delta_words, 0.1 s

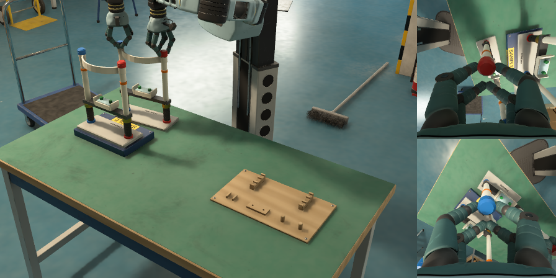R -342 732 1885, 0 100 0, 99 0 14, 24, tips 18 -19 130, 19 20 131, -19 6 127, -19 -6 127. L -181 731 1822, 0 100 0, -72 0 -69, 24, tips 19 20 130, 19 -20 131, -19 -6 127, -19 5 127. Base. Camera 1787, 0 52 85, 100 0 0

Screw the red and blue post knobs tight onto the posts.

R left 11 away 2 cw 35 close 15t500512496i500481492m500492496r500508496 L right 10 up 1 away 5 cw 36 close 15t500487495i500522491m500508496r500492495
